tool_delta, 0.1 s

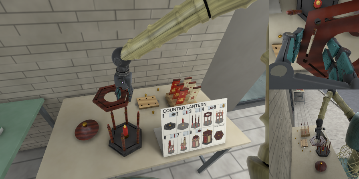R -57 456 481, 0 100 1, -99 0 13, 53. Base. Head -3 40. Camera 758, 0 65 76, 100 0 0

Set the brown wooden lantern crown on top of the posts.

R534467484500501496490 B500500500
